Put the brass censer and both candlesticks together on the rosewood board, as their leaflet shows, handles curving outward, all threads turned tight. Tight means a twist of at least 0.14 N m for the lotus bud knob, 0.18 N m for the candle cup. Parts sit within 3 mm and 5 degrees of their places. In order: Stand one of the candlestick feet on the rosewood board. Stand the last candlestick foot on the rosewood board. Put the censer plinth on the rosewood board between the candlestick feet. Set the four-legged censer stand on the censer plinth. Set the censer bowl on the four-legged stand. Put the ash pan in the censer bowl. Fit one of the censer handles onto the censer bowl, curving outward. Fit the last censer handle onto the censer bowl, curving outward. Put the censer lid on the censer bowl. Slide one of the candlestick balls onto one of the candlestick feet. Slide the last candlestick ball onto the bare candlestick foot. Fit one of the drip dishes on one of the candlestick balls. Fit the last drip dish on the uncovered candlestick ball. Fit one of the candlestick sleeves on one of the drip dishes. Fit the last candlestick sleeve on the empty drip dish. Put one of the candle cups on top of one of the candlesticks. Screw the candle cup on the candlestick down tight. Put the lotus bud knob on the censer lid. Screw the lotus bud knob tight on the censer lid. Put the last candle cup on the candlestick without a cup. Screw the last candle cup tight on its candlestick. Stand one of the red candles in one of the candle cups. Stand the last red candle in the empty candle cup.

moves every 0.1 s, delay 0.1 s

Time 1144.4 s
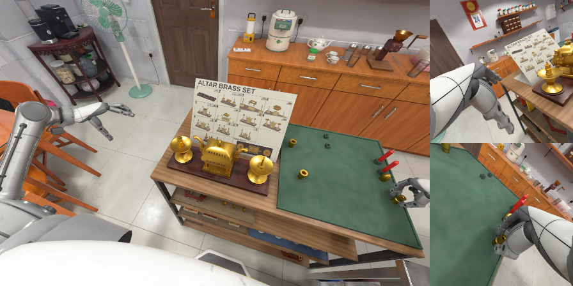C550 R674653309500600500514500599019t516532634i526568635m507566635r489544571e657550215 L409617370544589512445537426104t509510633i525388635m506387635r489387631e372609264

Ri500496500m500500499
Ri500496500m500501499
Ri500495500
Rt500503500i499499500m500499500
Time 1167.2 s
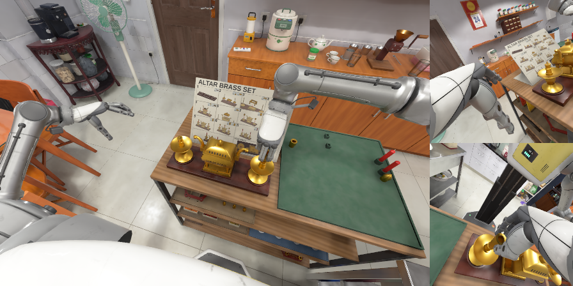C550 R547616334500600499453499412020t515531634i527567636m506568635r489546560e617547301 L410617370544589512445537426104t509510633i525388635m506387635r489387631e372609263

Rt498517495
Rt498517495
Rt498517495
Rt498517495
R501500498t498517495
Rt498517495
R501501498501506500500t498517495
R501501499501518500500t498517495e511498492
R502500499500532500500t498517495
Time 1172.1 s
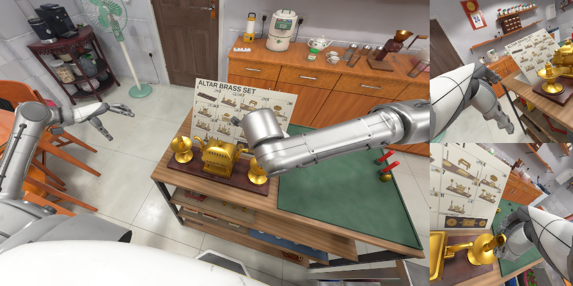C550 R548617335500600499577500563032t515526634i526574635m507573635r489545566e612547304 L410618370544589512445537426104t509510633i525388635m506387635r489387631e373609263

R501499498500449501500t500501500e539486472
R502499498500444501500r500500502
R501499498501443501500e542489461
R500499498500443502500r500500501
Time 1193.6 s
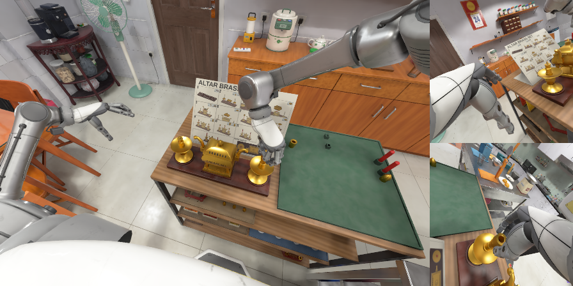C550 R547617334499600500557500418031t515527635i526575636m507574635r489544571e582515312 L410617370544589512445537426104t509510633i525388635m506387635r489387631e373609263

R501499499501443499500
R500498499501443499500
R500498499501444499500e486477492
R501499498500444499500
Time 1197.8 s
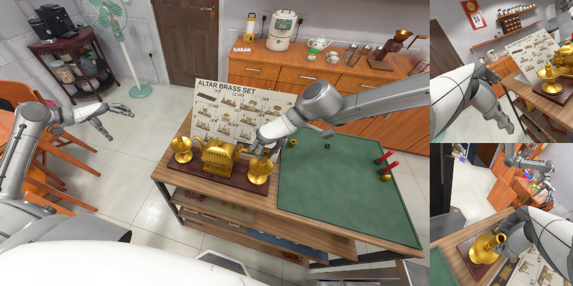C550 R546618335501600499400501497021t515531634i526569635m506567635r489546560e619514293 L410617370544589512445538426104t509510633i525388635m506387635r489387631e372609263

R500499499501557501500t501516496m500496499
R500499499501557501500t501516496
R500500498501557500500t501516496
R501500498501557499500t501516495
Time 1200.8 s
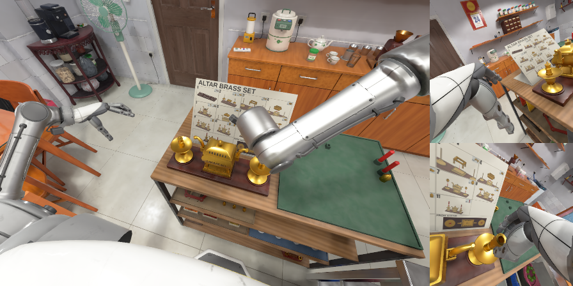C550 R547617335500600499584500554032t515526634i526574636m506573635r489545563e595514307 L410617370544589512445538426104t509510633i525388635m506387635r489387631e373609263

R501499498500461501500r500499505
R501499498500451501500e538498480
R501499498501446501500
R501499498500445502500r500500501e547501469
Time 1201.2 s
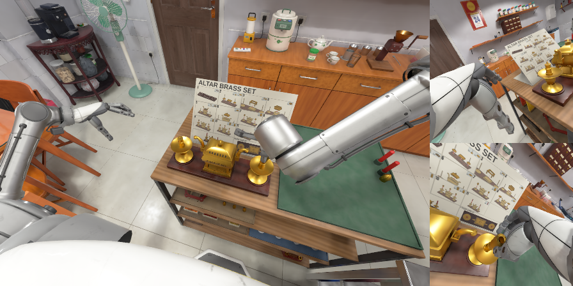C550 R547617335501600499546501589032t515526634i526574636m506574635r489543570e606513302 L410617370544589512445538426104t509510633i525388635m506387635r489387631e373609263

R501500498500445502500
R501499499500445502500e535499470
R501499498500445502500
R501499498500445502500
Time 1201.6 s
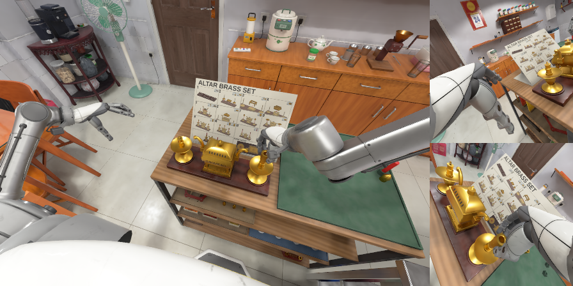C550 R546618335501600499468501595031t515527634i526574636m506574635r489543571e622513290 L410617370544589512445538426104t509510633i525388635m506387635r489387631e372609264

R501499499500445502500
R501499499500445501500
R501499499499445501500e481497516
R501499499499445501500
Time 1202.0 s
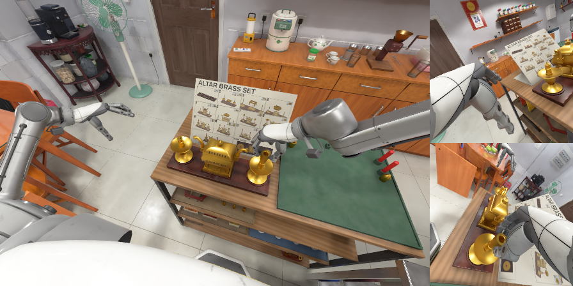C550 R546618335501600501405500533031t515527634i526574636m506574635r489543571e620509290 L410617370544589512445538426104t509510633i525388635m506387635r489387631e372609264

R501499498499445501500
R501499498499445501500e477522526
R501500498499445500500
R502500499499447499500
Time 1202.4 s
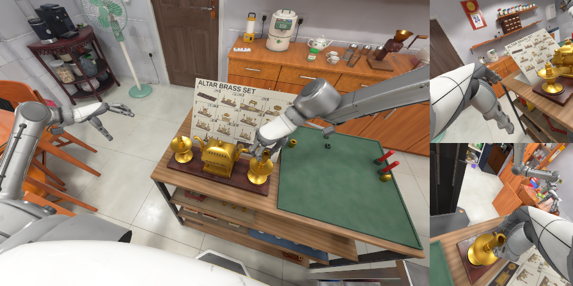C550 R546617335499600501407499463032t515526634i526574636m506574635r489543571e614513297 L410617370544589512445537426104t509510633i525388635m506387635r489387631e372609263

R500499499499455499500
R500499498499466499500
R500499498499481499500
hold
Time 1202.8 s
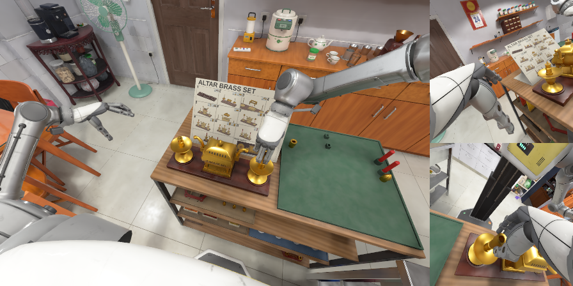C550 R547617334499600500448500414032t515526634i526574636m506574635r489543571e602517305 L410617370544589512445537426104t509510633i525388635m506387635r489387631e373609263

hold
hold
hold
hold
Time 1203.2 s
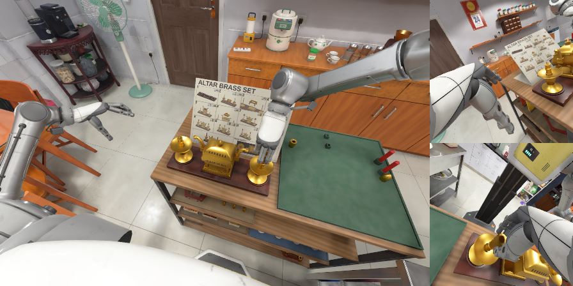C550 R547617334500600499453499412032t515526634i526574636m506574635r489543571e600518306 L410617370544589512445537426104t509510633i525388635m506387635r489387631e372609263

R501499499t500503500i500496500m500497500
Rt501504500i500495500m500495500
Ri500495500
Rt500499500i500494500m500495500
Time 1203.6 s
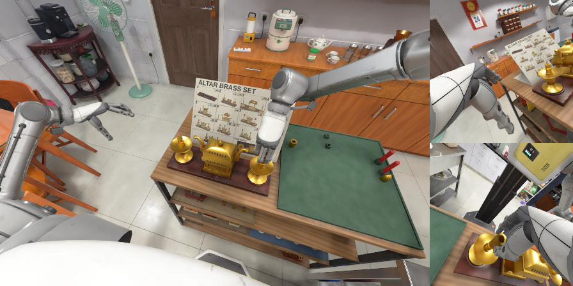C550 R547617335500600499453499412027t515528634i526571636m506571635r489543571e600518306 L410617370544589512445538426104t509510633i525388635m506387635r489387631e372609263

Ri500494500m501500500
Rt500502500i500499500m500499500
Rt501509498i499497498m500497498r500501498
Rt501511498i499496498m500495498r500500497
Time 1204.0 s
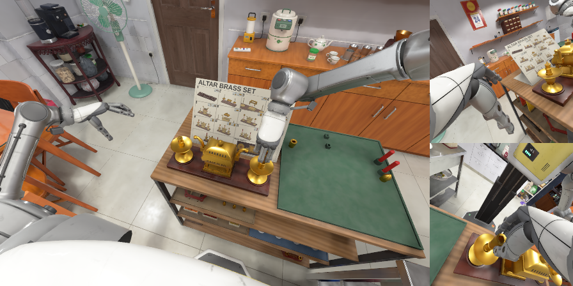C550 R547617335500600499453499412025t515527634i526568636m507570635r489543571e600518306 L410617370544589512445538426104t509510633i525388635m506387635r489387631e373609263

R501500499t500508498m500496498r500500497
R501501499500502500500t500508498i499495498r500500497
R501501499500512500500t500508498r500500497
R501500499500525500500t500509498m500495498r500500497
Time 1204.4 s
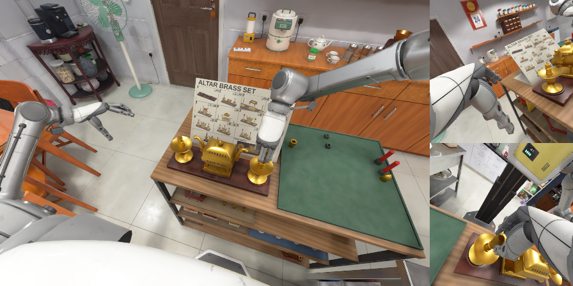C550 R547617335500600499452499412022t515530634i526568635m507569635r489543568e600518306 L410617370544589512445538426104t509510633i525388635m506387635r489387631e372609263

R501500499501540500500t500510498i499494499r500501497
R501500499501551500500t500512497m500494498r500501497
R501500499500555500500t500512497i499493498r500501497
R501500499500556501500t500512497m499494498r500501497
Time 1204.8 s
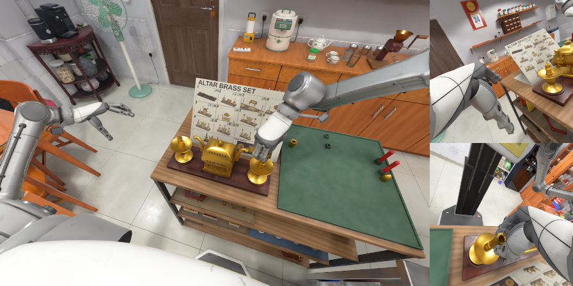C550 R547617335501600500414501449022t515530634i526568635m507569635r489544564e611516299 L410617370544589512445538426104t509510633i525388635m506387635r489387631e372609263

R501500499501556501500t500512497
R501500500501556501500t500513497r500501499
R501500500501556500500t500513497r500502499
R501500499501556500500t500513497
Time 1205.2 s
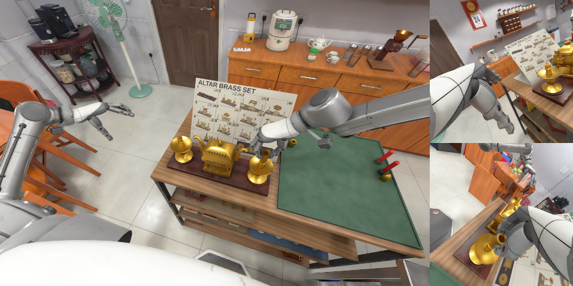C550 R546617335500600499404501527022t515530634i526567635m507569635r489545561e622512289 L410617370544589512445538426104t509510633i525388635m506387635r489387631e372609264

R501500499501556500500t500513497
R502500499501556500500t500513497
R502500499501556499500t500513497
R501500499501556499500t500513497e464499528
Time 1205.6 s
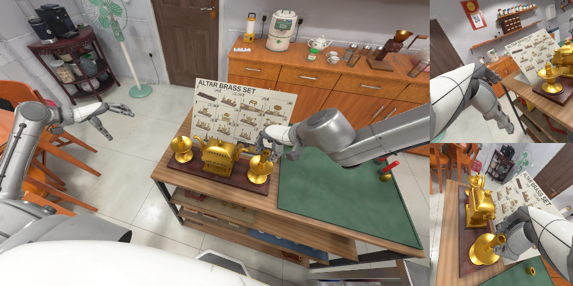C550 R547617335499600499455501589022t515530634i526567635m506568634r489547560e620508289 L410617370544589512445538426104t509510633i525388635m506387635r489387631e372609264

R501500499501555499500t500513497e461504530
R501500498500554498500t500513497e463511529
R501500497500545498500t500513497
R501500498500534498500t499513497i499495499
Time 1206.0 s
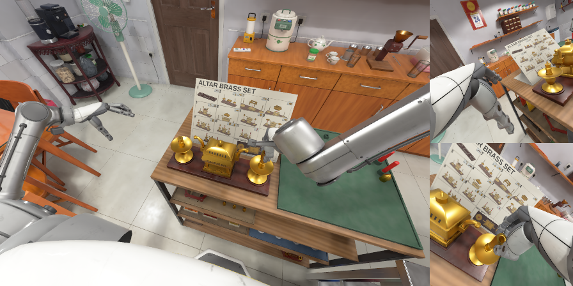C550 R547618335498600499533502594022t515530634i526567635m506568635r489547560e608510300 L410617370544589512445537426104t509510633i525388635m506387635r489387631e373609264

R501500498500519498500t499513497
Rt499513497
Rt499511497i499496499m500496499
Rt499509498
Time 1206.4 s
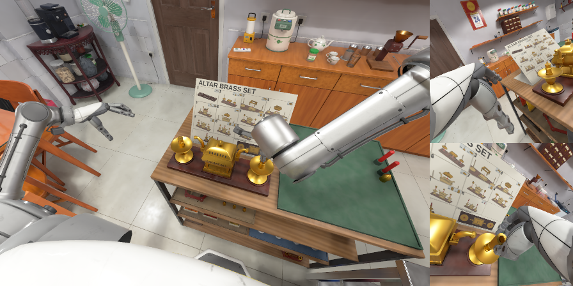C550 R547618335500600499561501579022t515530634i526567635m506568635r489547560e601512304 L410618370544589512445538426104t509510633i525388635m506387635r489387631e373609263

Rt499511497
R501500499500501500500t499513496i498495498m500495498
Rt499513496m500494498e496498501
Rt499513497
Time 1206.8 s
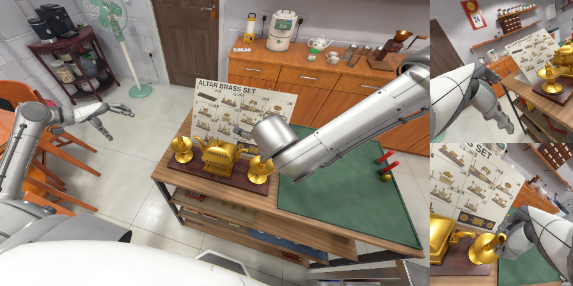C550 R547618335500600499561501579022t515530634i526567635m507569635r489547560e600512304 L410618370544589512445538426104t509510633i525388635m506387635r489387631e373609264

Rt499513497i499494499
Rt499510498i499496499m500496499
Rt500503499i500498499m500499499
Rt500500499i500500499m500501500
Rt500499500i500501500
Ri500501500m500501500
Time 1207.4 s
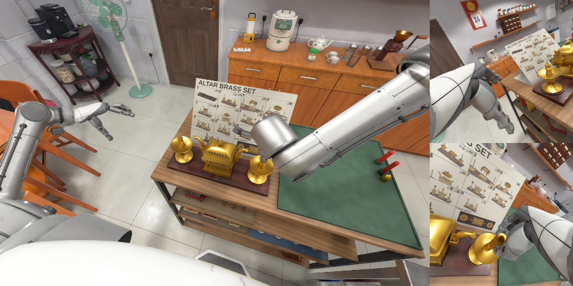C550 R547618335500600499561501579024t515529634i526568635m507569635r489547560e599511304 L410617370544589512445538426104t509510633i525388635m506387635r489387631e373609263

Rt500499500i500501500m500501500
R501499498501498500500i500502500m500502500
R501499499501489500500
R501499499500478500500
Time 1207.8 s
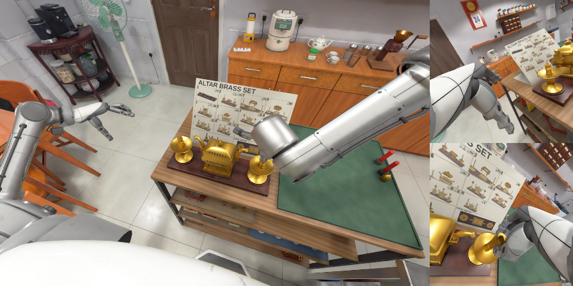C550 R547618335500600500559500581028t515527634i526570635m507571635r489547560e600511304 L410617370544589512445538426104t509510633i525388635m506387635r489387631e373609263

R501500499500465501500e529501484
R501500499500456501500m500501500
R501499498500452501500i500502500m500502500r500498505e542502473
R501499498500451501500m500502500
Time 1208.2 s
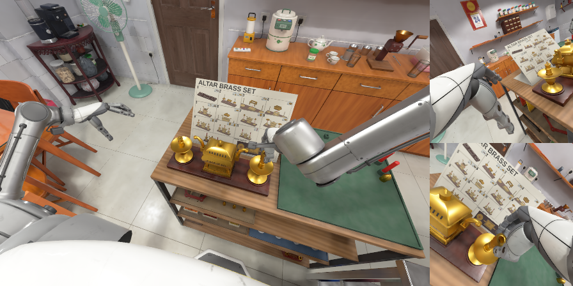C550 R547618335501600499510501599028t515527634i526571635m507572635r489547560e610511298 L410617370544589512445538426104t509510633i525388635m506387635r489387631e373609263

R500499498500451501500i500502500r500499506e531500475
R500499499500451502500r500499505
R501499499500451502500r500499505
R502499498500451501500m500501500r500498504
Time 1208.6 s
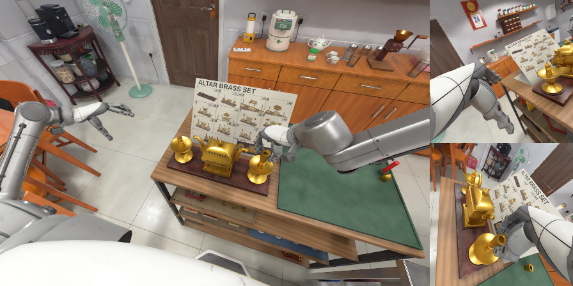C550 R547618335501600500442501582030t515527634i526573635m507574635r489545568e622511289 L410617370544589512445538426104t509510633i525388635m506387635r489387631e372609264

R502499498499451501500t500500501
R501499499499452501500
R500499499499460501500i500501500e489506513
R501499499499470501500
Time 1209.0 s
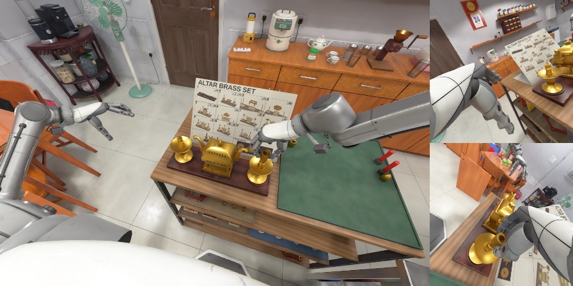C550 R547618335501600500403501525031t515527634i526573635m507574635r489543571e622509289 L410617370544589512445538426104t509510633i525388635m506387635r489387631e372609264

R502500498499483501500
R501499498
hold
hold
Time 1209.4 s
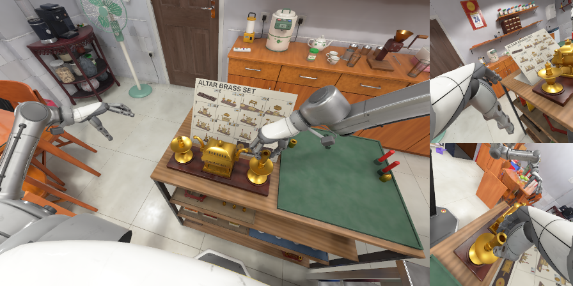C550 R547618335500600500400500505031t515527634i526574635m507574635r489543571e620512291 L410617370544589512445537426104t509510633i525388635m506387635r489387631e372609263

hold
hold
R500498501t500503500m500499501
R500497502t501506500i500497501m500496501
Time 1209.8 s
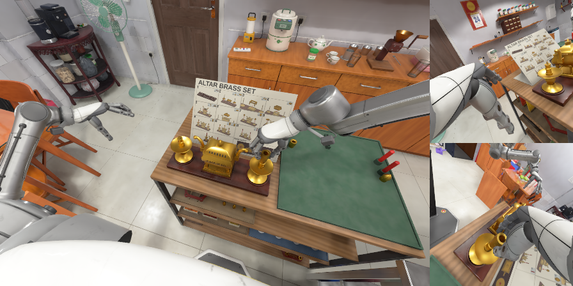C550 R547618335500600499400500505031t515527634i526574635m507574635r489543571e620512291 L410617370544589512445537426104t509510633i525388635m506387635r489387631e372609263

R500497501t501506500m500495500
Rt500501499i500496500m500494499
Rt500500499i500493499m500494499
R500499499i500498499m500495500
